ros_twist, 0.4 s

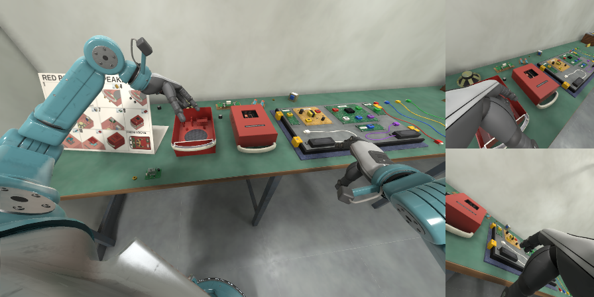R 559 -120 150, 42 9 -90, 88 19 43, 96, tips 15 -12 123, 21 106 124, 4 106 125. L 480 315 225, -2 -71 -70, -91 -27 31, 72, tips 15 12 123, 15 -105 124, 6 -44 75. Base. Head 29 46. Camera 182 40 479, 61 33 -72, 48 -88 0

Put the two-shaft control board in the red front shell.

right_twist: {linear: {x: 0.000, y: 0.000, z: 0.000}, angular: {x: 0.00, y: 0.00, z: 0.00}}
right_gripper: {position: 0.096}
right_thumb: {thumb_x: 0.000, thumb_y: 0.000, thumb_z: 0.000}
right_index: {index_x: 0.000, index_y: 0.000, index_z: 0.000}
right_middle: {middle_x: 0.000, middle_y: 0.000, middle_z: 0.000}
left_twist: {linear: {x: 0.000, y: 0.000, z: 0.000}, angular: {x: 0.00, y: 0.00, z: 0.00}}
left_gripper: {position: 0.072}
left_thumb: {thumb_x: 0.000, thumb_y: 0.000, thumb_z: 0.000}
left_index: {index_x: 0.000, index_y: 0.000, index_z: 0.000}
left_middle: {middle_x: 0.000, middle_y: 0.000, middle_z: 0.000}
cmd_vel: {linear: {x: 0.299, y: 0.016}, angular: {z: -0.465}}
head: {pan: 0.00, tilt: 0.00}
